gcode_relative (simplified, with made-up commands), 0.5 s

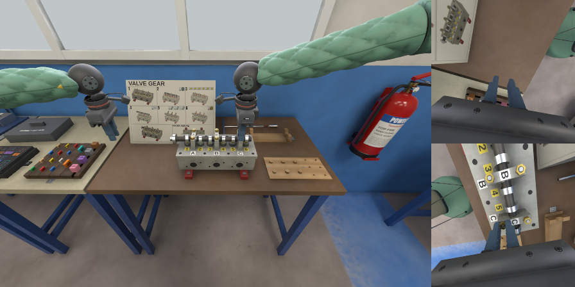R 640 -92 163, 0 0 -100, 100 -2 0, 12. L 657 389 152, 0 -1 -100, -100 -9 0, 21. Base. Head 0 39. Camera 147 3 533, 77 0 -64, 0 -100 0

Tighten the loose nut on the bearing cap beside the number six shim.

T1 G91 G1 X0.0 Y0.1 Z-0.2 A0.1 B0.1 C-57.7 S0.0
